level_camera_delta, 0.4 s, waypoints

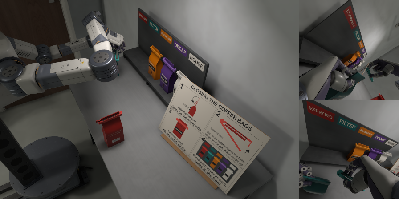R -168 676 1054, -3 99 17, 100 1 9, 15, tips 15 28 124, 24 58 126, 6 58 125, -10 42 58, -22 40 53. L -217 740 1159, 27 -9 -96, -96 0 -27, 0, tips 17 -31 124, 18 -46 124, 6 -44 66, -10 -42 59, -22 -40 53. Base. Camera 891, 1 71 71, 100 -1 0

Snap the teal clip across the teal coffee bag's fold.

R459485581503479499486t500507498i499497499m500497499r500500500l501499501 L500502500501500500501t499495499i501504499m500500500r500500500l501500501 B500500500
